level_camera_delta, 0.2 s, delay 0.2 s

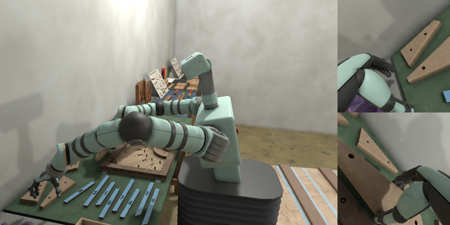R -309 571 1114, -1 100 0, -100 -1 4, 60, tips 13 4 105, 18 76 106, 4 78 106. L -418 571 714, 0 100 0, 100 0 -3, 68, tips 13 1 104, 18 -79 106, 3 -79 105. Base. Camera 638, 1 32 95, 100 -4 0

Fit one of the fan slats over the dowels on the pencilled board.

R563500585500474499485t500519499i500490500m500492500 L500500500500500500501t500500500i500500500m500500500 B500500500
